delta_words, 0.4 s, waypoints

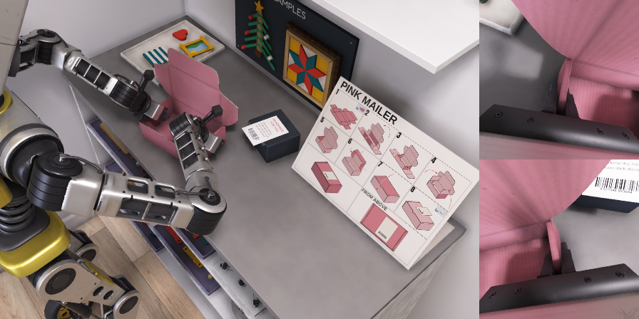R -80 1063 948, 34 83 45, 79 0 -61, 9. L -249 1061 1074, 35 82 46, 79 0 -61, 9. Base. Camera 1090, -1 77 64, 100 1 0

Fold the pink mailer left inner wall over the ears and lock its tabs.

R right 1 down 10 near 1 tipaway 0 close 9 L right 1 down 34 tipnear 1 tipleft 1 close 2 B500500500
